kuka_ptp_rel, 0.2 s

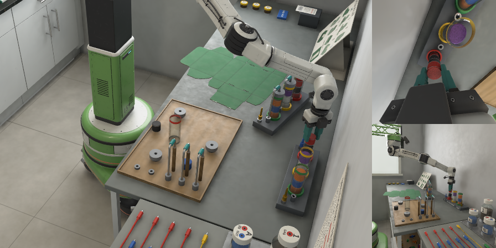R joints 50 80 -105 65 87 -72 68, 921 -261 945, 0 0 -100, -77 -63 0, 35. Torso joints 550. Base. Camera 932 -1696 2121, -26 71 -65, 92 38 6

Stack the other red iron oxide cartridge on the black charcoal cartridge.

PTP_REL {A1 -0.47, A2 -0.79, A3 -0.06, A4 -1.13, A5 -0.36, A6 0.44, A7 -0.47}
GRIP(30.2)
